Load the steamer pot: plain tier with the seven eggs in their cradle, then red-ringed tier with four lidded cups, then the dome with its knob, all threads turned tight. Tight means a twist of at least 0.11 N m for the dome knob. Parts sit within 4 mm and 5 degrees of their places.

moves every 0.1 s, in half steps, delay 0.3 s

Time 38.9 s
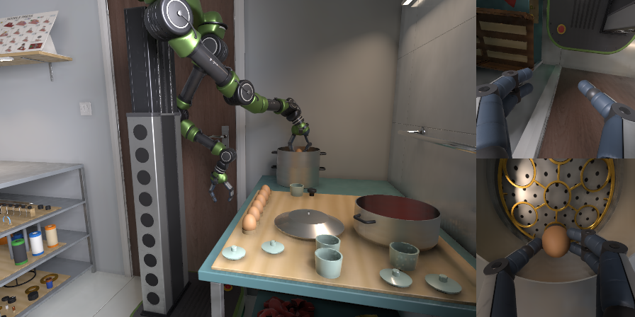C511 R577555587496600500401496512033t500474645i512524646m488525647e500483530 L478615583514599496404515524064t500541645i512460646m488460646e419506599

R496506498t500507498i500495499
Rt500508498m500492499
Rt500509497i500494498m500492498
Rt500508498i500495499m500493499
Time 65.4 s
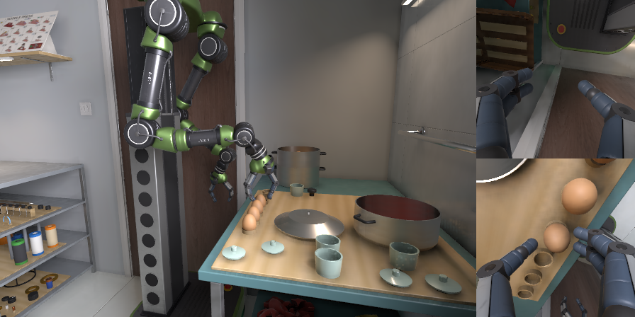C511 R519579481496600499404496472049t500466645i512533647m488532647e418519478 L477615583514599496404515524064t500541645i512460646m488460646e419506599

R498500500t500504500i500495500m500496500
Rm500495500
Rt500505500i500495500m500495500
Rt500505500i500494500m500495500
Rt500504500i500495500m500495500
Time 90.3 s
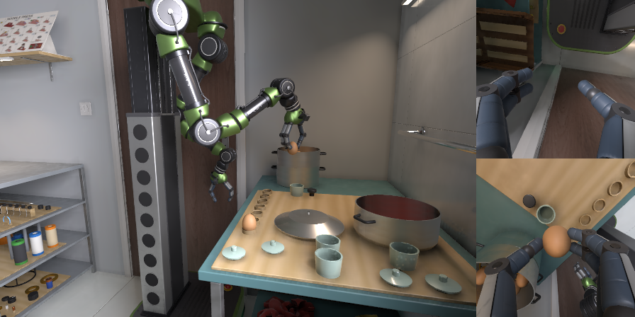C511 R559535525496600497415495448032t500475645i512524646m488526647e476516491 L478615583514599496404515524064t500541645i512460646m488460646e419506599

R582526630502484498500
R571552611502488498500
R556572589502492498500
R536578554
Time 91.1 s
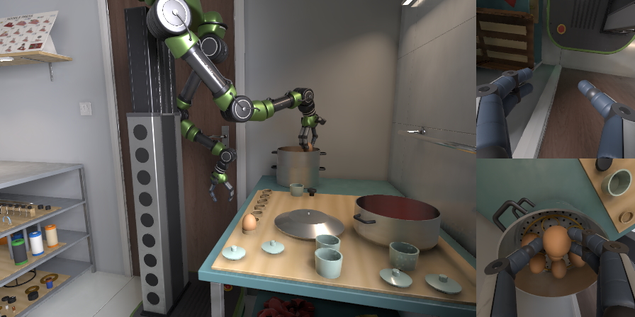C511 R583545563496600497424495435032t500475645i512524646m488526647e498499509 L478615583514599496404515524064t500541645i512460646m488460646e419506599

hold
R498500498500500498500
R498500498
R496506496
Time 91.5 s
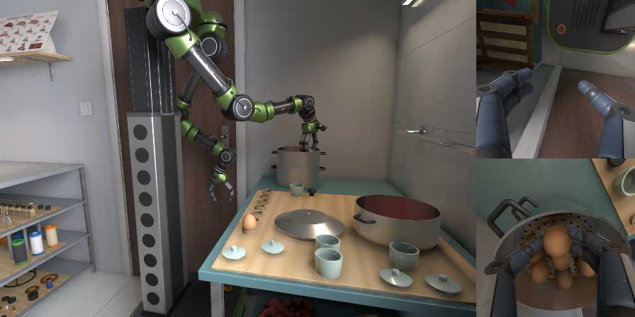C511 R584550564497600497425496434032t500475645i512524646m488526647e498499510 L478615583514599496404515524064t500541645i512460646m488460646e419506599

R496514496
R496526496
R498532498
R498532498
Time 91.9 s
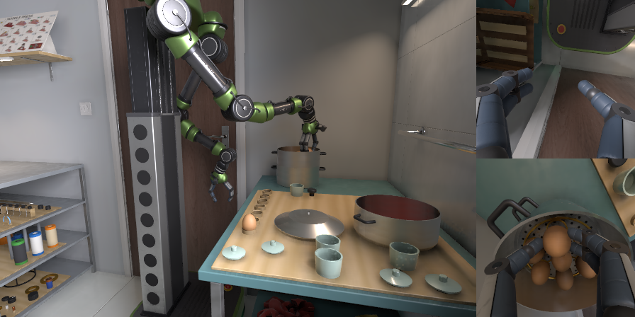C511 R584551564497600497425496434032t500475645i512524646m488526647e498499509 L478615583514599496404515524064t500541645i512460646m488460646e419506599

R498528498
hold
hold
R498504498
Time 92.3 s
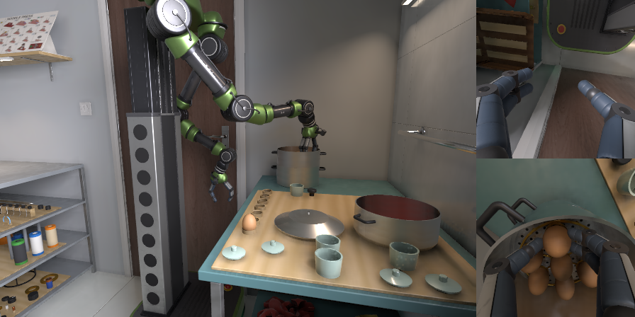C511 R584556563497600497425496434032t500475645i512524646m488526647e498499509 L478615583514599496404515524064t500541645i512460646m488460646e419506599

hold
hold
R498502498t500506498i500495499m500493498
R498500498t500502500i500498500m500498500
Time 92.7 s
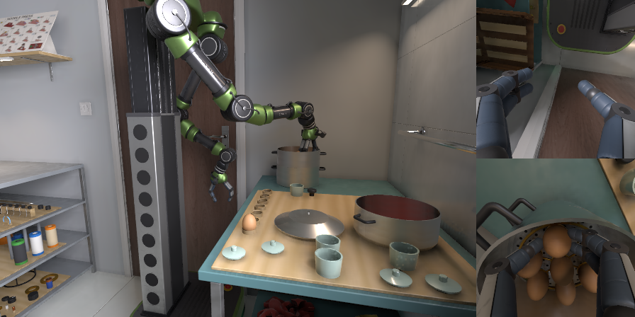C511 R584558563497600497425496434033t500475645i512525646m488526647e498499509 L478615583514599496404515524064t500541645i512460646m488460646e419506599

Rt500499500i500501500m500501500
R498496498t500498500i500502500m500502500
R498476498t500497500i500503500m500503500
R498448498t500496500i500504500m500504500
R496422498502498496500t500495500
R494410492500496492500m500501500
R489422474495484478500t500498500
R484440453484470463500i500501500
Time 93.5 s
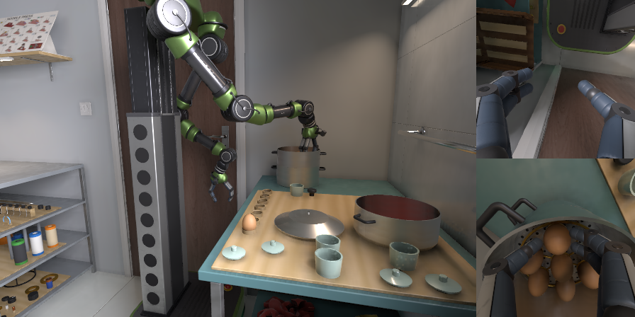C511 R584555563497600497425496434039t500472646i512528647m488529647e498499509 L478615583514599496404515524064t500541645i512460646m488460646e419506599

R477464433472456455500
R475476423462450450500
R474486417454446454500
R472492415450446458500
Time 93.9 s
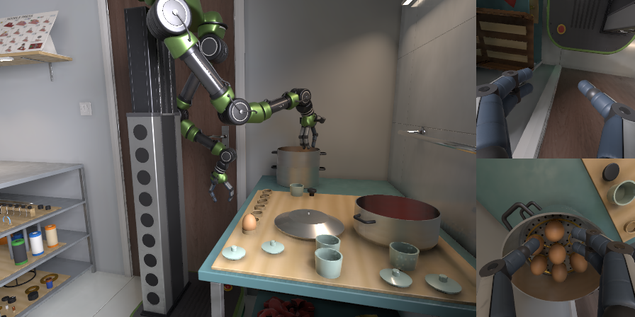C511 R583541560509600495430503429044t500469646i512530647m488531647e493503507 L478615583514599496404515524064t500541645i512460646m488460646e419506599

R470496413446448462500
R468500413442448463500
R466502412439448467500
R466504412437448471500
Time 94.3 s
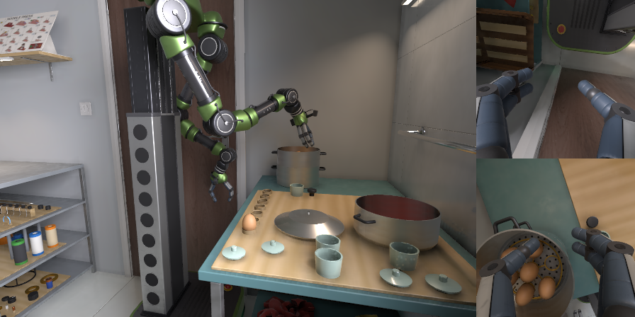C511 R580538546540589479456499410044t500469646i512530647m488530647e479513499 L477615583514599496404515524064t500541645i512460646m488460646e419506599

R464506410435450475500
R464508410435450477500
R460508410433452481500
R460510410433452483500
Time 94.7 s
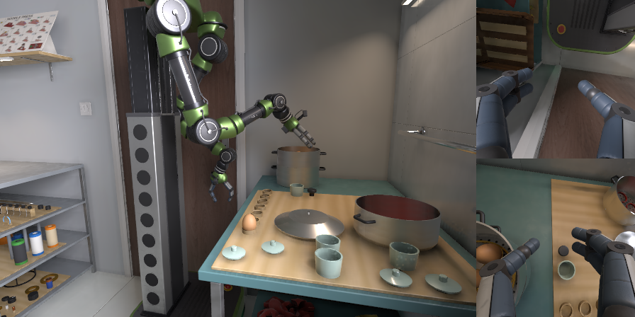C511 R575538529567567467485469406044t500469646i512530647m488530647e462520488 L477615583514599496404515524064t500541645i512460646m488460646e419506599

R456510410430452487500
R456512410430450491500
R454512410430452495500
R452514410430452499500
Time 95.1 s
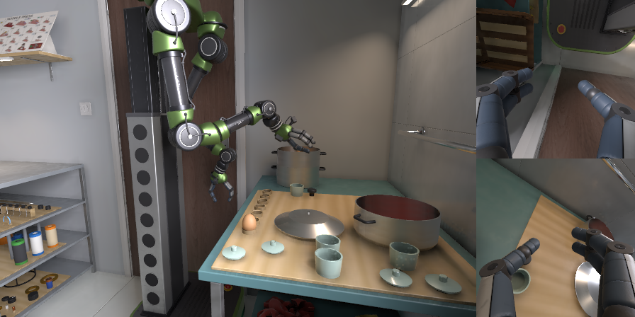C511 R568539514583545467505435424044t500469646i512530647m488530647e446522479 L477615583514599496404515524064t500541645i512460646m488460646e419506599

R448514410430452503500
R446514410430452505500
R444514409430454509500
R442514407429454513500
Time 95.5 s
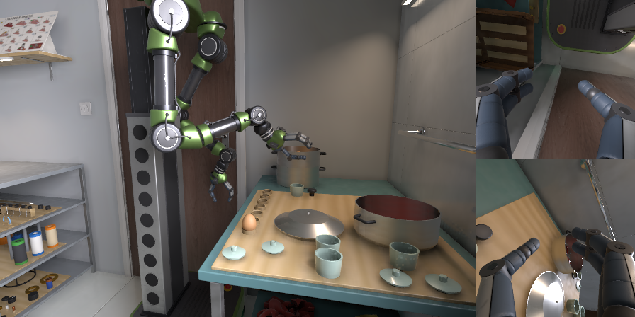C511 R562540500592532476519413455044t500469646i512530647m488530647e435522474 L477615583514599496404515524064t500541645i512460646m488460646e419506599

R440516409431454519500
R438518409433454523500
R436518411435454527500
R436520413435454529500
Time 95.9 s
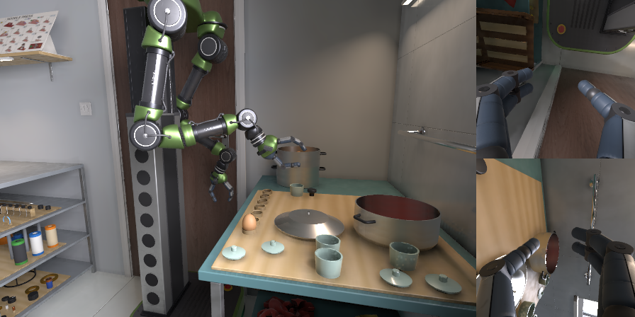C511 R553543485595529491529404501044t500469646i512530647m488530647e421519473 L477615583514599496404515524064t500541645i512460646m488460646e419506599

R436520415437454533500
R434520417440454537500
R433522421444454542500
R435522425446452546500
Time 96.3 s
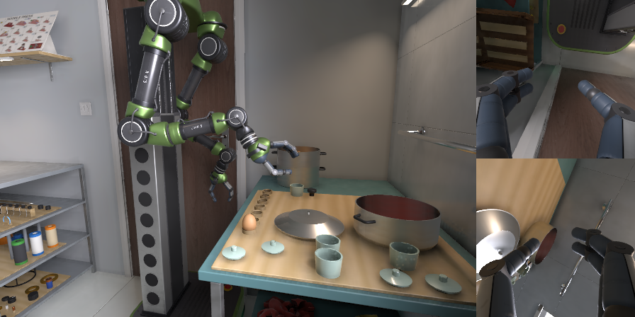C511 R540547468590544505536422551044t500469646i512530647m488530647e411516481 L477615583515599496404515524064t500541645i512460646m488460646e419506599

R437524429450450548500
R439526431452450550500
R441528435458448552500
R442530441460448554500
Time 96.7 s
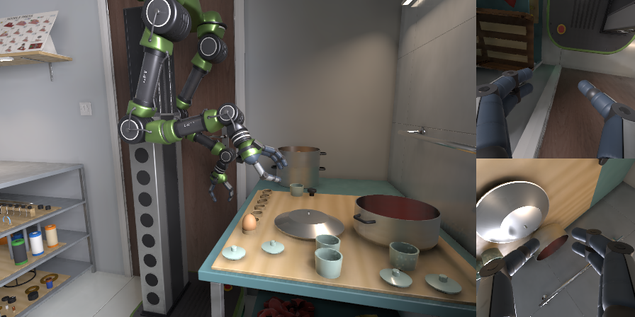C511 R530550456576564510533448579044t500469646i512530647m488530647e411516487 L477615583515599496404515524064t500541645i512460646m488460646e419506599

R446532446466446557500
R448536450469446559500
R452540454475446559500
R456546460480450557500
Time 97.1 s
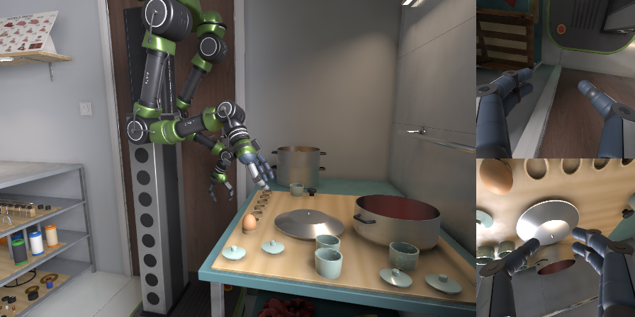C511 R518555445550586510516479597044t500469646i512530647m488530647e416517490 L477615583515599496404515524064t500541645i512460646m488460646e419506599

R467546471486462547500
R479542481493474534500
R488528491497486520500
hold
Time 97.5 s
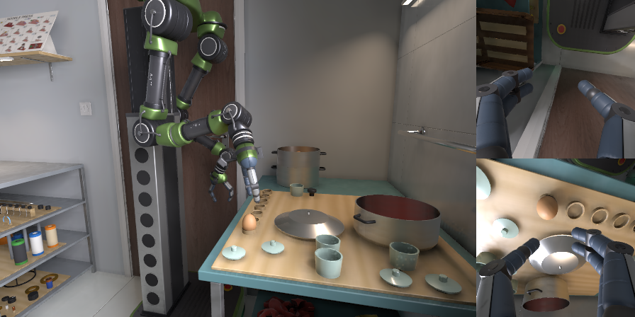C511 R509563437515599506488496599044t500469646i512530647m488530647e422519489 L477615583515599496404515524064t500541645i512460646m488460646e419506599

hold
hold
R498508502t500497500i500503500m500503500
R498520502
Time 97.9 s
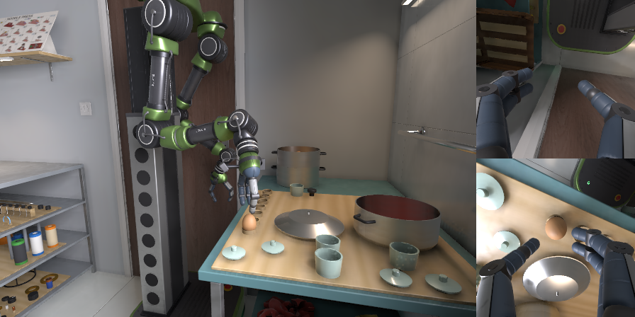C511 R506568434499600504477496597044t500469646i512530647m488530647e425520487 L477615583514599496404515524064t500541645i512460646m488460646e419506599

R498540502
R498554500t500499500i500501500m500501500
R498556500
R498548500
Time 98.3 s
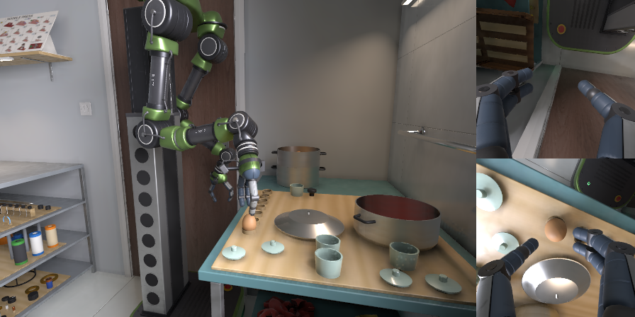C511 R506570434499600503477496597049t500466646i512532647m488532647e425520487 L477615583514599496404515524064t500541645i512460646m488460646e419506599

R500530500
hold
hold
hold
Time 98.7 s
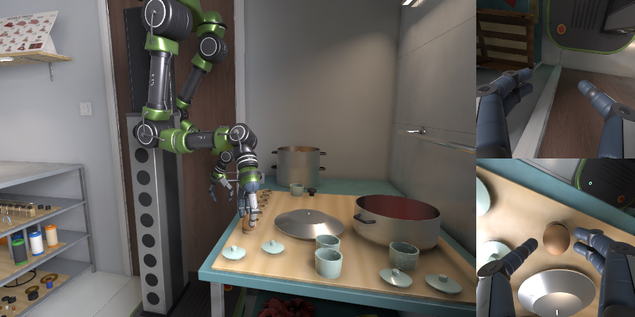C511 R505579434499600504477496597049t500466645i512533646m488533647e425520487 L477615583514599496404515524064t500541645i512460646m488460646e419506599

Rt500504500i500496500m500496500
Rt500505500i500495500m500495500
Rt500505500m500495500
Rt500505500i500495500m500495500
Rt500505500i500495500m500495500
Rt500505500i500495500m500495500
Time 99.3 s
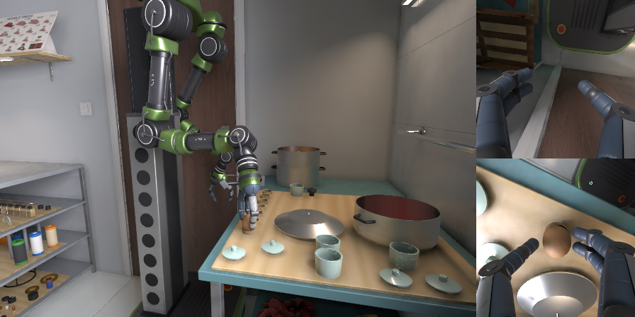C511 R505580434499600503477496597044t500469646i512530647m488530647e425520487 L477615583514599496404515524064t500541645i512460646m488460646e419506599

Rt500505500i500495500m500500499
Rt500500499i500499500
Rt500504499i500498499m500496499
Rt500507498i500496499m500493499
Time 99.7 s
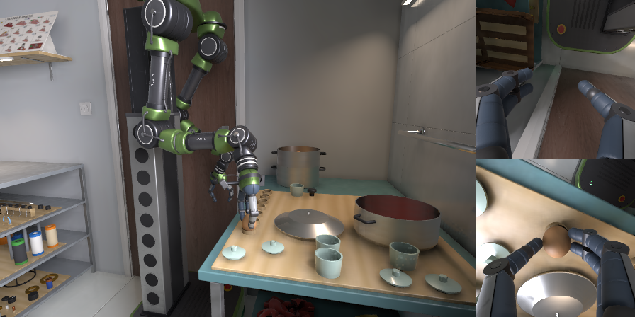C511 R505580434499600503477496597034t500474646i512525647m488527646e425520487 L477615583514599496404515524064t500541645i512460646m488460646e419506599

R500496502
R500474502
R502448504500498500500i500496499
R511414520500490500500i500495499
R522396543500480500500
R539388574500468500500m500493498
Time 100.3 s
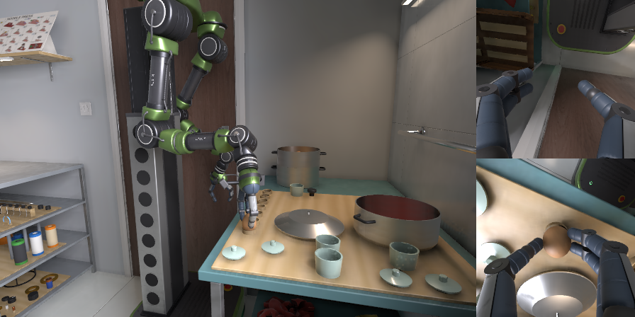C511 R505579435499600503477496597033t500475645i512524647m488526647e425520487 L477615583514599496404515524064t500541645i512460646m488460646e419506599

R550396598500458500500t500508498
R559406615502450500500i500494498m500492498
R565418625502446500500
R568426631502446502500
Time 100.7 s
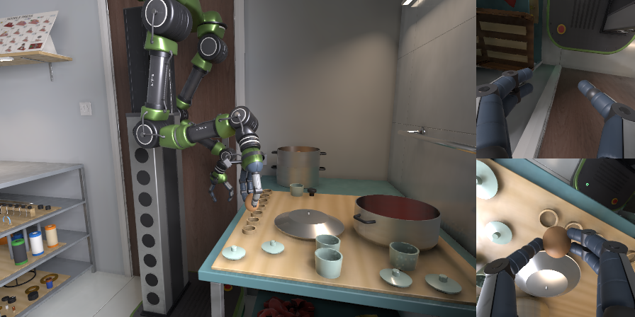C511 R509563440499600503468497595032t500475645i512524647m488526647e424520485 L477615583514599496404515524064t500541645i512460646m488460646e419506599

R570434635502446500500
R570440637502448500500
R572446639502448500500
R572452641502452500500
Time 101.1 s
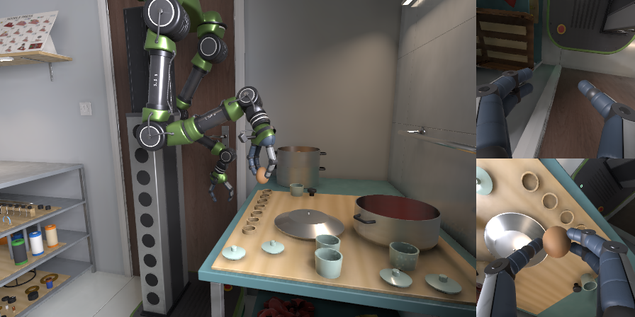C511 R519548461498600502441497581032t500475645i512524646m488526646e429521479 L477615583514599496404515524064t500541645i512460646m488460646e419506599

R572456641502454500500
R574462643502458500500
R574466643502462500500
R574470645502466500500
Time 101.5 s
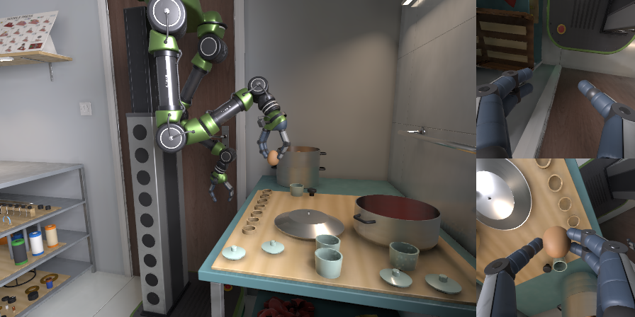C511 R531539484497600501420497560032t500475645i512524646m488526646e444523478 L477615583514599497404515524064t500541645i512460646m488460646e419506599

R574474645502468500500
R574480645502470500500
R574486645502472500500
R574496645502474500500
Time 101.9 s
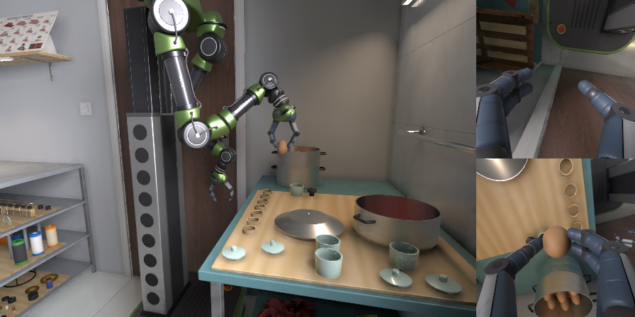C511 R545532511497600500407497538032t500475645i512524646m488526646e466519488 L478615583514599496404515524064t500541645i512460646m488460646e419506599

R574508645502476500500
R572526639502480498500
R565546627502482498500
R548568596502488498500
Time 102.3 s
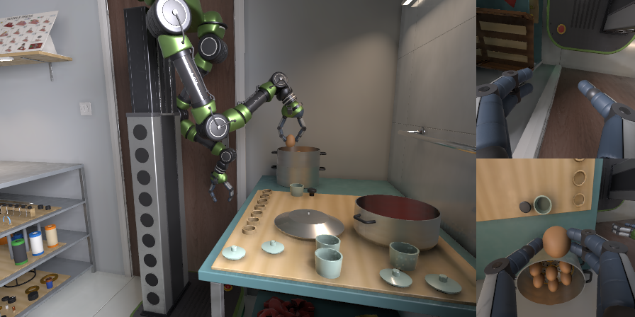C511 R556530533496600500403496524032t500475645i512524646m488526646e477515498 L478615583514599496404515524064t500541645i512460646m488460646e419506599

R531584563502492498500
R515582531
R504570510
R500544500
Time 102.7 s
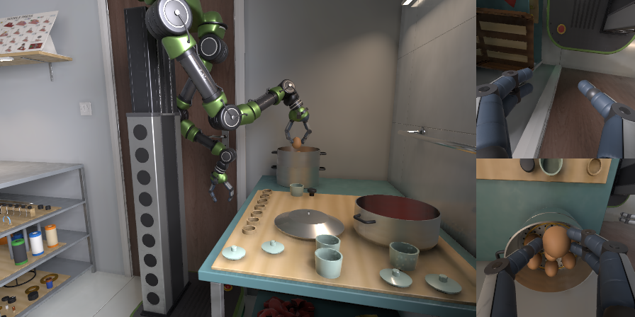C511 R568537555495600499401496513032t500475645i512524646m488526646e487507509 L478615583514599496404515524064t500541645i512460646m488460646e419506599

R498522498
hold
hold
hold
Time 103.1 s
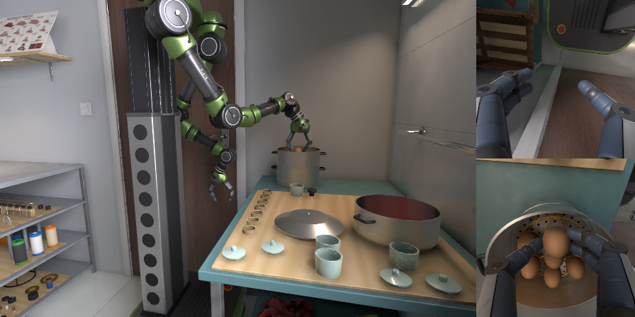C511 R570549559496600500401496511032t500475645i512524646m488526646e487506510 L478615583514599496404515524064t500541645i512460646m488460646e419506599

hold
hold
R496498496
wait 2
R496496498
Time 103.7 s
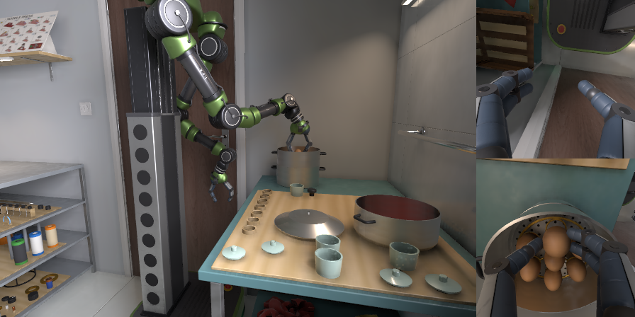C511 R570550559496600500401496511032t500475645i512524646m488526646e486506510 L478615583514599496404515524064t500541645i512460646m488460646e419506599

hold
hold
R498498498
R498504498
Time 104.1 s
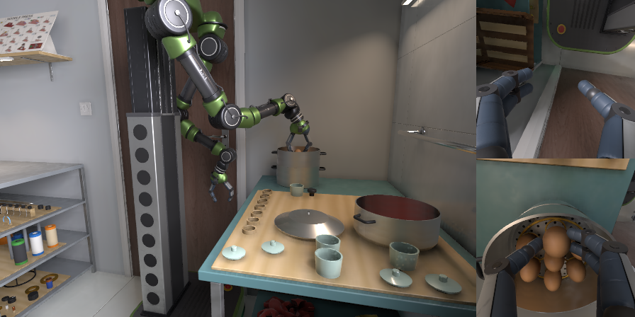C511 R570550559496600500401496511032t500475645i512524646m488526646e486507509 L478615583514599496404515524064t500541645i512460646m488460646e419506599

R498512498
R498522498
R498530498
R498532498
R498530498
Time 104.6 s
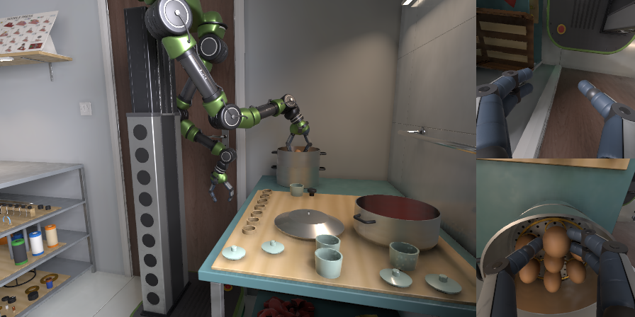C511 R570552559496600500401496511032t500475645i512524646m488526646e486507509 L478615583514599496404515524064t500541645i512460646m488460646e419506599

R498522498
R498512498
hold
hold
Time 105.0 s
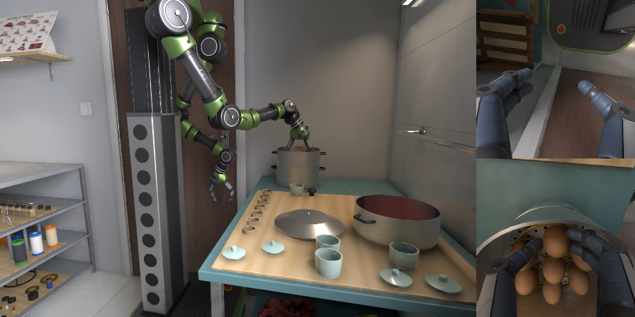C511 R570557559496600500401496511032t500475645i512524646m488526646e485507509 L478615583514599496404515524064t500541645i512460646m488460646e419506599

hold
R496502498t500504499i500497500m500496500
R496500498t500499500i500499500m500499500
Rt500498500i500501500m500501500
R498498498i500502500m500502500
R498496498
R498492498
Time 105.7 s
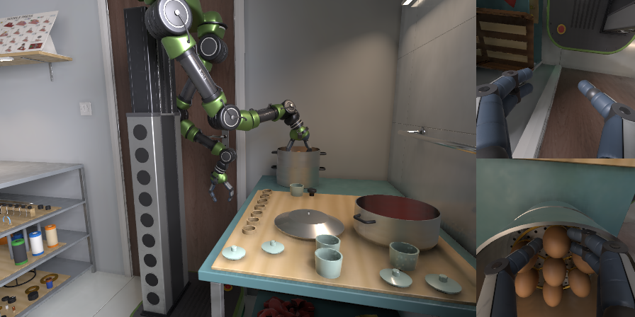C511 R570557559496600500401497511034t500474645i512524646m488526647e485507509 L478615583514599496404515524064t500541645i512460646m488460646e419506599

R498488500
R498480498m500499500
R498464498504502496500
R500444492508506492500t500499500i500501500
R509430472515520485500
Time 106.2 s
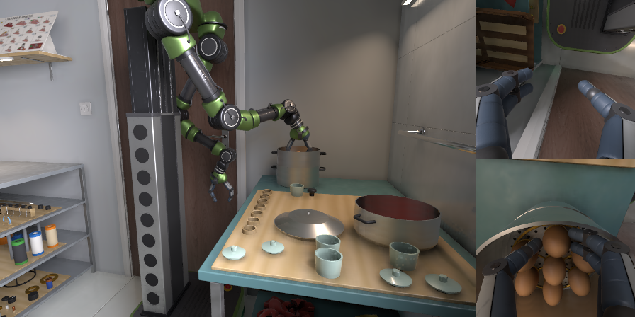C511 R570556559496600500401496511036t500473645i512526646m488528647e485507509 L478615583514599496404515524064t500541645i512460646m488460646e419506599

R522424449519538481500
R535432425518556489500t500499500i500501500
R542446410516570501500
R544462400516576509500
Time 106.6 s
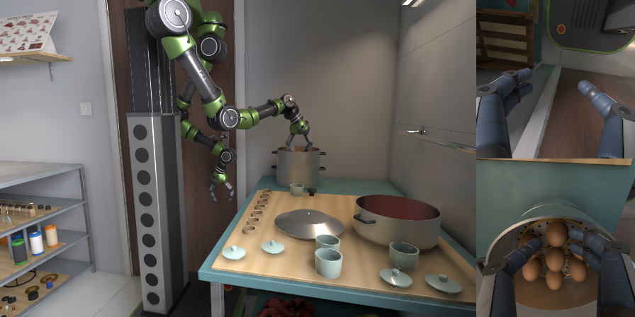C511 R571547557502600505402501518037t500472645i512526646m488527647e484509506 L478615583514599496404515524064t500541645i512460646m488460646e419506599

R545474396515578513500
R541482394515578513500
R537488393517580513500
R531492391518580511500
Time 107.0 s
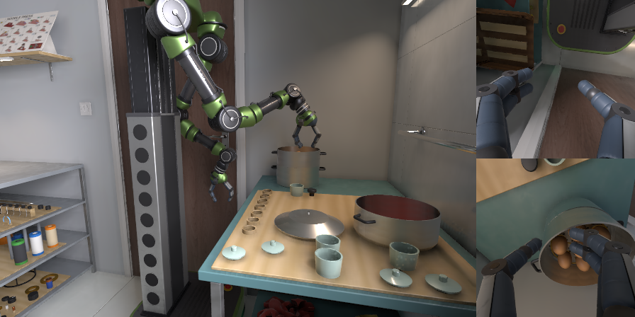C511 R577539544507599513413499550038t500472645i512527646m488527647e487508503 L477615583514599496404515524064t500541645i512460646m488460646e419506599

R529496391520580509500
R525500389520578507500
R523502389520578507500
R517506389522578505500
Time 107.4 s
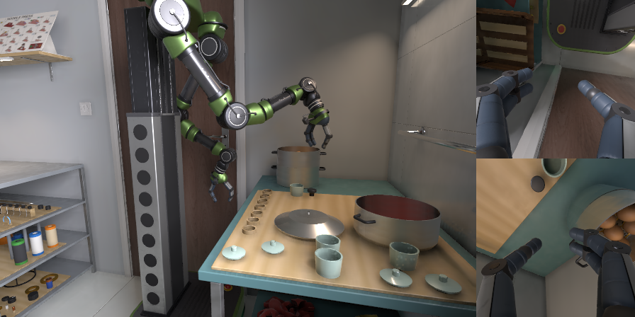C511 R585537524508597521451485586038t500472645i512527646m488527647e495505496 L478615583514599496404515524064t500541645i512460646m488460646e419506599

R513508390522578503500
R507510390522580501500
R505512388520580499500
R501514388520580497500
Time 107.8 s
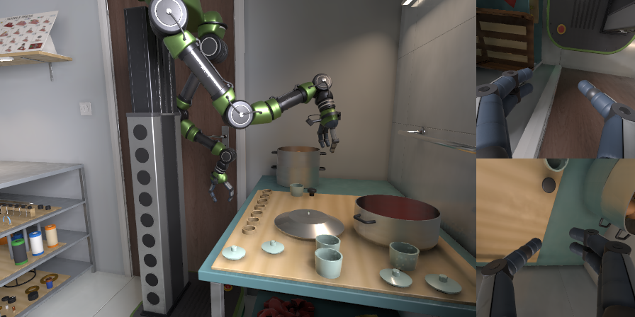C511 R589537505516595528496472596038t500472645i512527646m488527647e498505488 L478615583514599496404515524064t500541645i512460646m488460646e419506599

R499518390520578495500
R495520392520578493500
R493522392518578493500
R489522391518580491500
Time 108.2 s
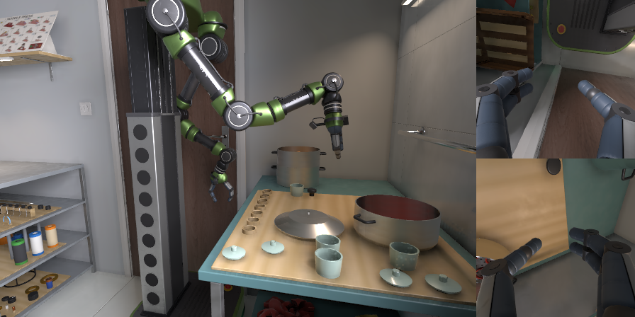C511 R591540486531591529539460583038t500472645i512527646m488527647e497506480 L478615583514599496404515524064t500541645i512460646m488460646e419506599

R485526393516580491500
R481528393515580489500
R478532395515580489500
R474536397513580487500
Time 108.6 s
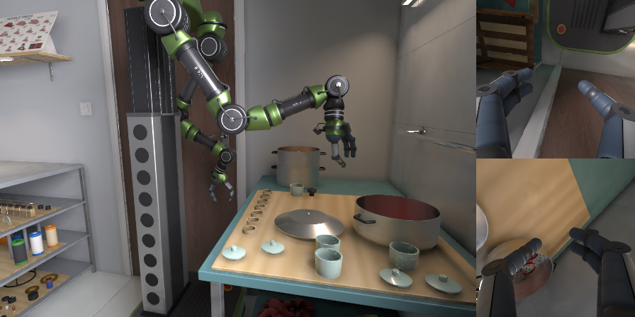C511 R590543470545586522566451557038t500472645i512527646m488527647e494508474 L478615583514599496404515524064t500541645i512460646m488460646e419506599

R472542401511578488500
R472548409510572498500
R475552421510564508500
R484548443509546516500
